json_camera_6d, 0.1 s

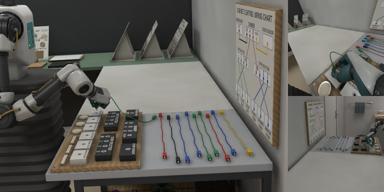R -199 35 1755, -25 58 78, 90 -16 41, 1, tips 16 36 125, 15 59 126, 6 44 64, -10 43 58, -21 41 52. Base. Camera 1363, -6 -97 -25
{"arm": {"position": [-0.199, 0.035, 1.755], "rotation": [-0.363, -0.800, 0.477, 0.898, -0.164, 0.408], "gripper": 0.001, "thumb": [0.016, 0.036, 0.125], "index": [0.015, 0.059, 0.126], "middle": [0.006, 0.044, 0.064], "ring": [-0.010, 0.043, 0.058], "little": [-0.021, 0.041, 0.052]}, "base": [0.000, 0.000, 0.000]}

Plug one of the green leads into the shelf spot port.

{"arm": {"position": [-0.201, 0.037, 1.755], "rotation": [-0.376, -0.795, 0.476, 0.897, -0.182, 0.403], "gripper": 0.000, "thumb": [0.017, 0.045, 0.122], "index": [0.017, 0.050, 0.124], "middle": [0.006, 0.045, 0.064], "ring": [-0.010, 0.043, 0.058], "little": [-0.021, 0.041, 0.052]}, "base": [0.000, 0.000, 0.000]}
